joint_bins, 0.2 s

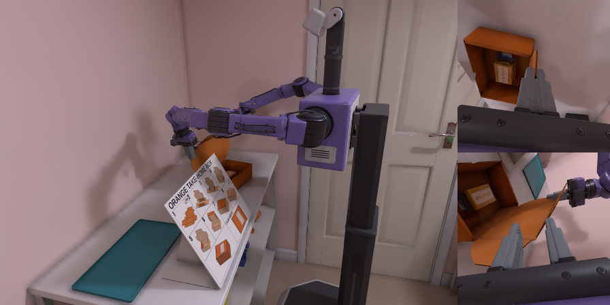R joints 106 49 52 75 27 -78 15, 577 -178 254, -1 94 -33, 15 33 93, 34. L joints 97 24 74 56 -31 -95 -35, 626 131 195, -9 -28 -95, 100 -5 -8, 2. Torso joints 837. Base. Camera -133 1180 671, 45 -83 -34, -89 -46 -4

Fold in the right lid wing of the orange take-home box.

127 118 130 113 124 108 121 92 128 128 128 128 128 128 128 0 128 128 128 128
